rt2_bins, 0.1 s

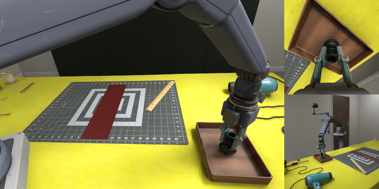R 661 -48 810, 0 0 -100, 9 -100 0, 26. Camera 283 -235 1192, 38 77 -51, 88 -48 -6

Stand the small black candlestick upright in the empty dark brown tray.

0 128 128 125 128 128 128 254
